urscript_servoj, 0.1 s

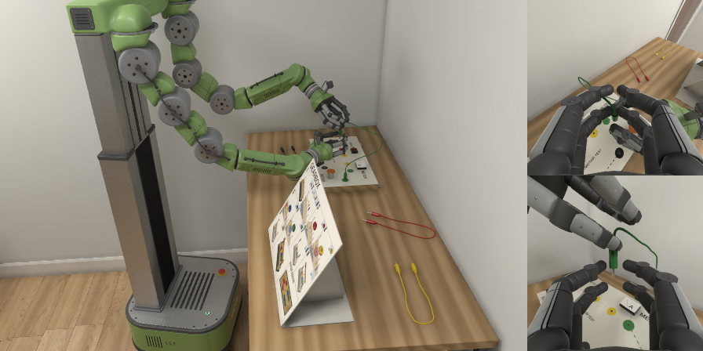R joints -16 28 -9 55 125 -50 -16, 666 128 169, 58 81 5, 81 -58 4, 22, tips 18 -19 147, 18 19 147, -18 19 146, -18 -19 146. L joints 7 -1 36 78 61 -82 72, 672 130 237, 69 -49 -53, -57 -82 0, 3, tips 18 9 147, 18 -10 147, -18 -10 147, -18 10 147. Torso joints 782. Base. Camera 688 -1484 980, -17 84 -51, 98 17 -5
servoj([-0.2714, 0.4895, -0.1494, 0.9627, 2.1869, -0.8645, -0.2790]) # right
rq_move(210) # right
set_thumb([0.018, -0.019, 0.147]) # right
set_index([0.018, 0.019, 0.147]) # right
set_middle([-0.018, 0.019, 0.146]) # right
set_ring([-0.018, -0.019, 0.146]) # right
servoj([0.1300, -0.0133, 0.6320, 1.3632, 1.0668, -1.4239, 1.2559]) # left
rq_move(248) # left
set_thumb([0.018, 0.009, 0.147]) # left
set_index([0.018, -0.010, 0.147]) # left
set_middle([-0.018, -0.010, 0.147]) # left
set_ring([-0.018, 0.010, 0.147]) # left
set_torso([0.782])
set_base([0.000, 0.000, 0.0000])

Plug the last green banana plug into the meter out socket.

servoj([-0.2715, 0.5207, -0.1696, 0.9003, 2.2431, -0.8888, -0.3402]) # right
set_index([0.018, 0.020, 0.146]) # right
set_ring([-0.018, -0.019, 0.147]) # right
servoj([0.1329, -0.0056, 0.6420, 1.3615, 1.0753, -1.4412, 1.2646]) # left
set_thumb([0.018, 0.009, 0.146]) # left
set_index([0.018, -0.009, 0.146]) # left
set_middle([-0.018, -0.008, 0.146]) # left
set_ring([-0.018, 0.008, 0.146]) # left
set_base([0.000, 0.000, 0.0001])
